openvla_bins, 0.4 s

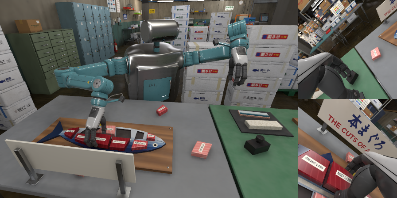R -208 165 635, 2 88 48, -32 46 -83, 53, tips 15 13 125, 21 80 126, 4 81 125. L 371 -83 665, 2 88 47, 5 -47 88, 45, tips 15 -16 124, 21 -77 126, 4 -77 126. Base. Camera 492, -2 -88 -48

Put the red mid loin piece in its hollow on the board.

128 136 132 128 128 128 101 128 126 129 128 129 128 128 129 129 128 128 128 128 128 128 121 128 128 128 128 128 128 128 128 128 128 128 128
